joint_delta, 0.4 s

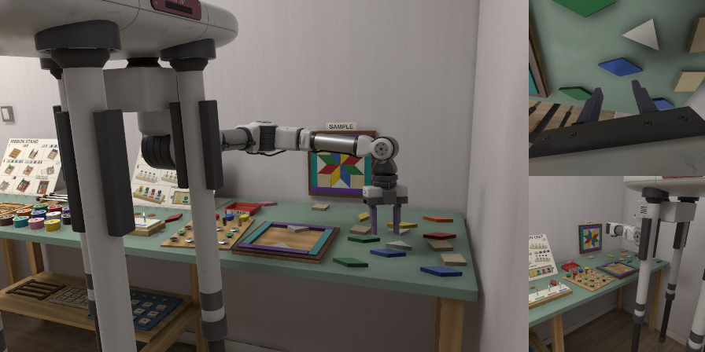R joints 10 87 94 88 86 83 57, 547 -464 80, -12 -4 -99, 44 -90 -2, 50. Torso joints 668. Base. Camera -584 -583 479, 90 38 -21, 38 -93 -4

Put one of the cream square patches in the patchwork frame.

R612434424257422439531500 B500500500
